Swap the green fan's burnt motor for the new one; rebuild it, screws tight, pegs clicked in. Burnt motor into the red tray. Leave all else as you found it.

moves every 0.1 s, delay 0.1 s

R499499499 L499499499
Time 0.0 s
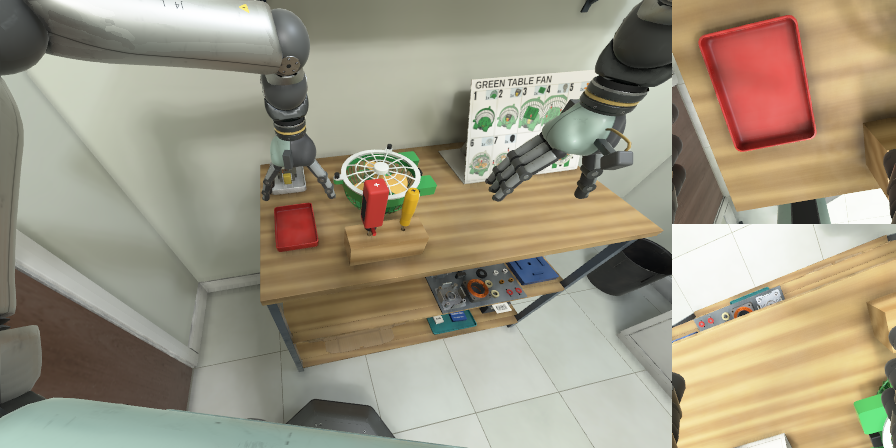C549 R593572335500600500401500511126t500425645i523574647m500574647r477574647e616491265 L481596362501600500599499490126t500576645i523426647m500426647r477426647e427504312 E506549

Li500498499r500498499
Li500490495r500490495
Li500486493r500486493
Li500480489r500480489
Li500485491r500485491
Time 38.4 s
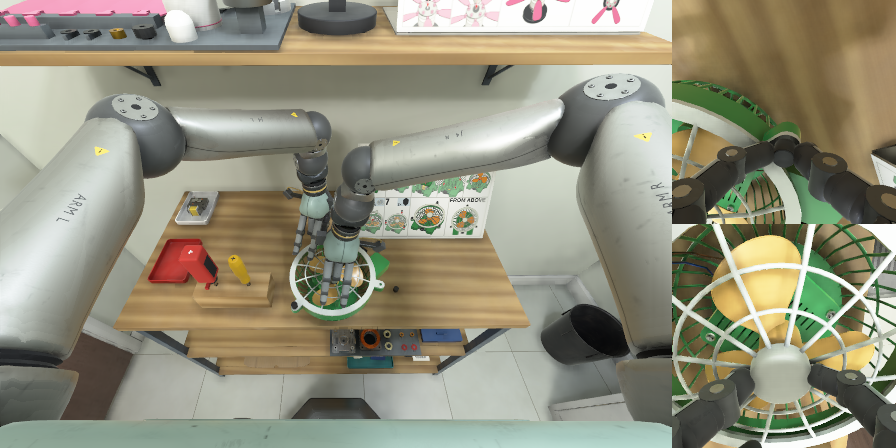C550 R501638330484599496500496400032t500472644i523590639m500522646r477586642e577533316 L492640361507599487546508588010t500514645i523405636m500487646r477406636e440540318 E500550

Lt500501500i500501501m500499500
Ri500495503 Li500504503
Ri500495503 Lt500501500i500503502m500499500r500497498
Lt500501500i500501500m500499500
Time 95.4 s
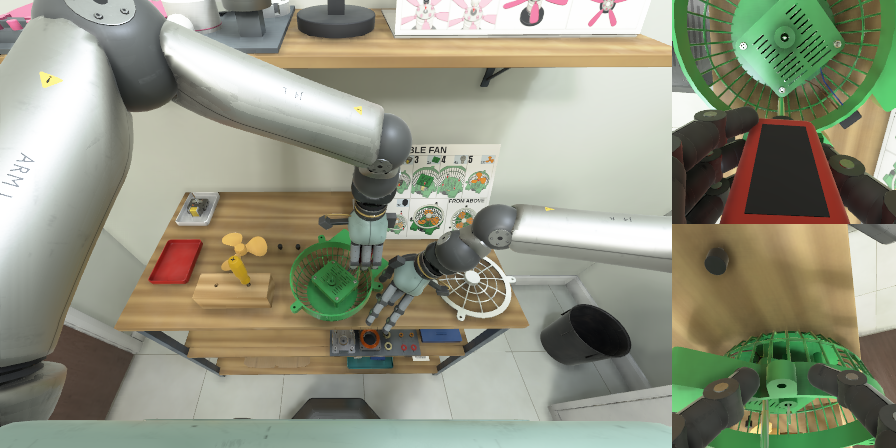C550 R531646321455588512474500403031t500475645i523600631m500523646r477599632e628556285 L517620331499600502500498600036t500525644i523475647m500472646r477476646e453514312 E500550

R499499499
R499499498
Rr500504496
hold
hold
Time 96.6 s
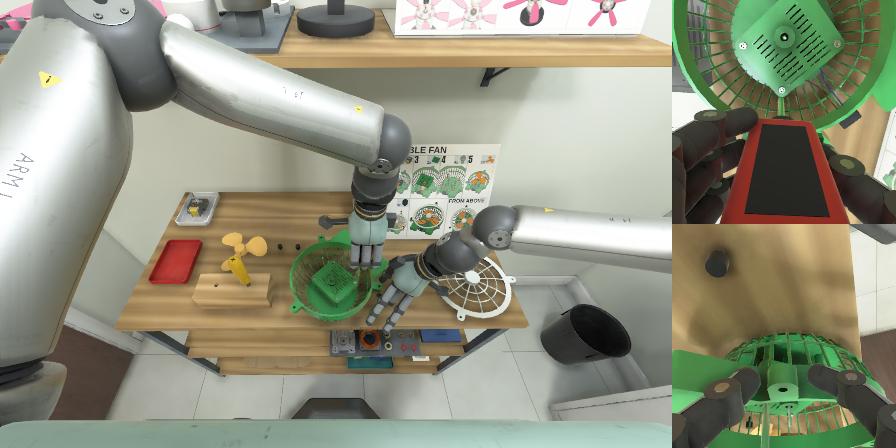C550 R532646321455588512474500403028t500476645i523600632m500522646r477599632e629556285 L517620331499600502500498600036t500525644i523475647m500472646r477476646e453514312 E500550

Rt500505500m500495500
Rt500505500m500495500
Rt500505500m500495500
Rt500502500m500495500
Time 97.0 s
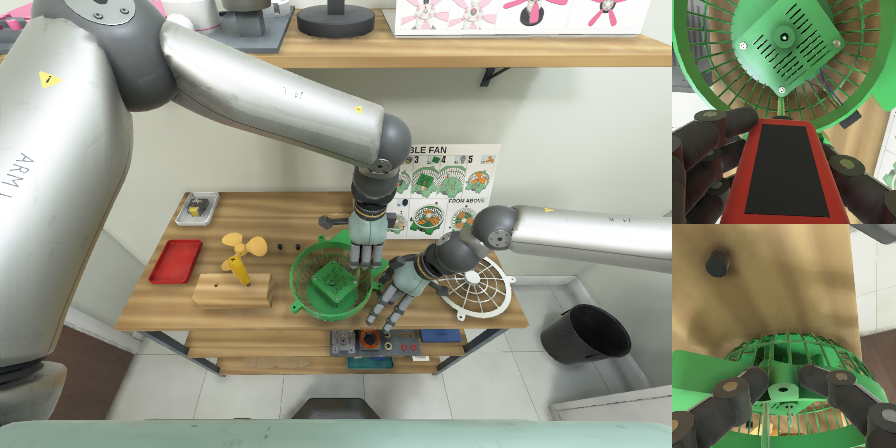C550 R532646321455588512474500403017t500482645i523600632m500516647r477599633e629556285 L517620331499600502500498600036t500525644i523475647m500472646r477476646e453514312 E500550

Rm500499500
Rt500512495i500501499m500482492r500502498
Rt500523489i500498501m500467481r500499501
Rt500530483i500495504m500459471r500496503
Rt500528484i500495504m500461473r500495504
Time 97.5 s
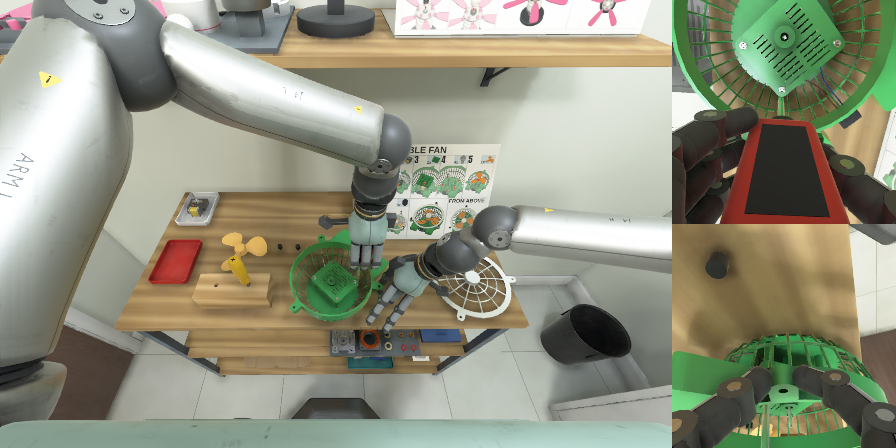C550 R532646321455588512474500403009t500485644i523595636m500512645r477597634e628556285 L517620331499600502500498600036t500525644i523475647m500472646r477476646e453514312 E500550

Rt500528485i500496503m500461474r500494504
Ri500497502m500471480r500494504
Rr500495503
Rt500495504i500512490m500507506r500512490
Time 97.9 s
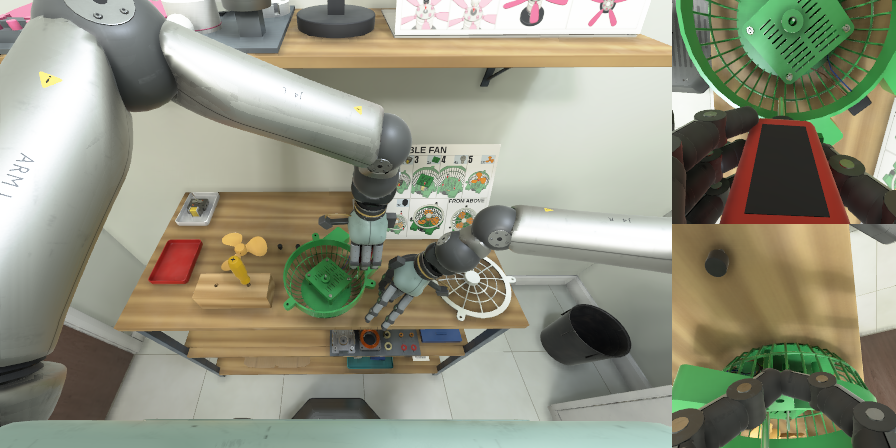C550 R532646321455588512474500403000t500492641i523590639m500503641r477590639e629556285 L517620331499600502500498600036t500525644i523475647m500472646r477476646e453514312 E500550

Rt500497504m500505506r500513490
Rm500503504
Rt500502501m500498501
Rt500497500m500505500 L497498499
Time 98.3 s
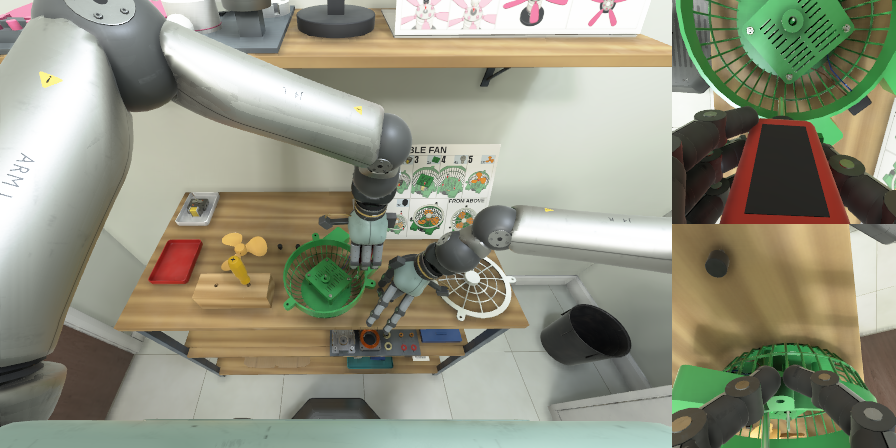C550 R532646321455588512474500403000t500489645i523602629m500506646r477602629e629556285 L517620331499600502500498600036t500525644i523475647m500472646r477476646e453514312 E500550

Rt500494500m500510500 L493498501
Rt500490500m500513500 L489498503
Rt500489500m500513500 L488499504
Rt500491500 L490499503
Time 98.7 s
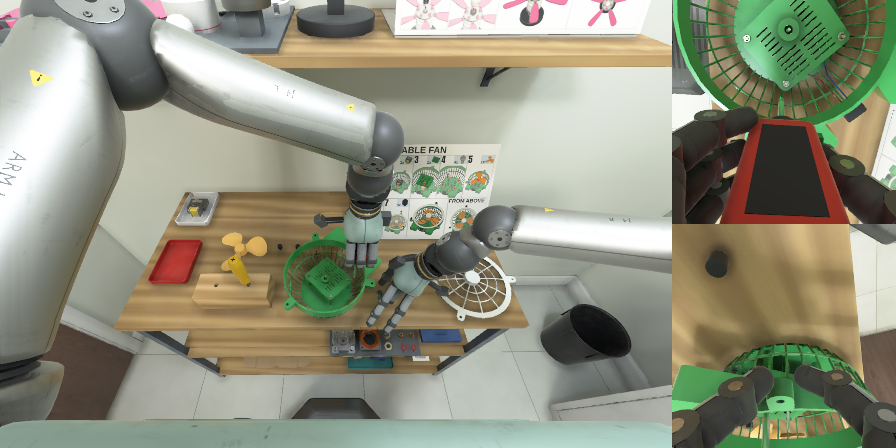C550 R532646321455588512474500403019t500481645i523603629m500518646r477603629e629556285 L514620332499600502500498600036t500525644i523475647m500472646r477476646e450514312 E500550

Rt500494500
hold
hold
hold
